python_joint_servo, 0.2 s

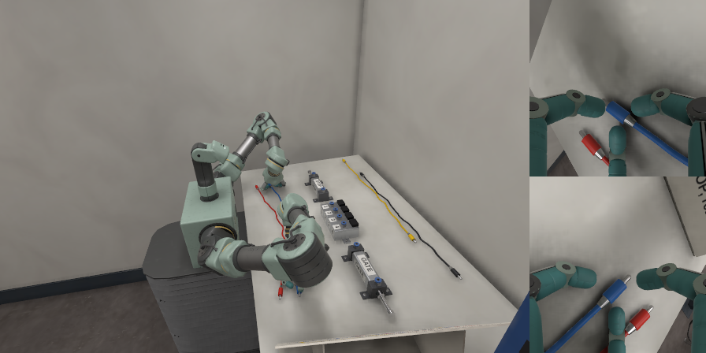R joints 131 44 -112 143 -118 143 10, 277 -325 15, -7 -60 -79, -91 -29 30, 44, tips 0 -31 135, 25 14 135, -27 14 135. L joints 129 37 -109 141 -111 139 18, 280 288 15, -8 61 -79, 91 -29 -31, 29, tips 0 23 133, 19 -11 132, -19 -11 133. Torso joints 91. Base. Camera 166 -866 718, 7 87 -49, 99 -13 -9
right.servo_j([2.289, 0.770, -1.951, 2.494, -2.059, 2.500, 0.180])
right.gripper.move(0.044)
right.move_thumb(0.000, -0.031, 0.135)
right.move_index(0.025, 0.014, 0.135)
right.move_middle(-0.027, 0.014, 0.135)
left.servo_j([2.246, 0.645, -1.899, 2.456, -1.939, 2.424, 0.317])
left.gripper.move(0.029)
left.move_thumb(0.000, 0.023, 0.133)
left.move_index(0.019, -0.011, 0.132)
left.move_middle(-0.019, -0.011, 0.133)
torso.move(0.091)
base.move(0.000, 0.000, 0.000)

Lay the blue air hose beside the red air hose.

right.servo_j([2.395, 0.681, -2.005, 2.359, -2.073, 2.488, -0.030])
right.gripper.move(0.080)
right.move_thumb(0.000, -0.049, 0.147)
right.move_index(0.036, 0.021, 0.145)
right.move_middle(-0.044, 0.024, 0.147)
left.servo_j([2.407, 0.642, -2.028, 2.328, -2.004, 2.432, 0.020])
left.gripper.move(0.028)
left.move_thumb(0.000, 0.022, 0.133)
